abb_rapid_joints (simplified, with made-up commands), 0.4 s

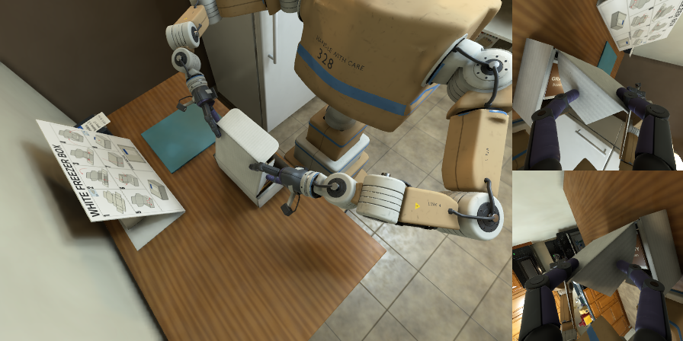R joints 75 53 -69 99 -46 20 -98, 470 -141 998, 22 83 -51, -39 -41 -83, 58, tips 0 -37 146, 0 37 147. L joints 65 36 -52 101 -57 2 -96, 467 49 998, 24 -83 -51, 39 -40 83, 57, tips 0 37 146, 0 -37 147. Torso joints 469. Base. Camera 634 281 1574, -25 -39 -89, -75 66 -8
T_ROB_R: MoveAbsJ [75.2,52.9,-69.1,99.3,-46.5,20.2,-98.4], v10, fine, tool0;
T_ROB_R: g_MoveTo 57.5;
T_ROB_R: Set_thumb [0.0,-37.1,145.6];
T_ROB_R: Set_index [0.0,37.1,146.6];
T_ROB_L: MoveAbsJ [64.6,36.1,-51.8,100.8,-57.5,1.6,-96.0], v10, fine, tool0;
T_ROB_L: g_MoveTo 57.3;
T_ROB_L: Set_thumb [0.0,37.3,146.1];
T_ROB_L: Set_index [0.0,-36.7,147.2];
Set_torso [468.9];
Set_base [0.0,0.0,0.0];

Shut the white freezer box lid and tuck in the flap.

T_ROB_R: MoveAbsJ [72.8,54.9,-69.1,102.1,-43.1,19.9,-103.9], v30, fine, tool0;
T_ROB_R: g_MoveTo 55.3;
T_ROB_R: Set_thumb [0.0,-36.4,145.4];
T_ROB_R: Set_index [0.0,35.2,145.8];
T_ROB_L: MoveAbsJ [62.2,37.8,-51.9,103.6,-54.7,1.4,-101.7], v30, fine, tool0;
T_ROB_L: g_MoveTo 55.7;
T_ROB_L: Set_thumb [0.0,37.1,145.3];
T_ROB_L: Set_index [0.0,-34.7,146.2];
Set_base [0.0,-0.1,0.0];
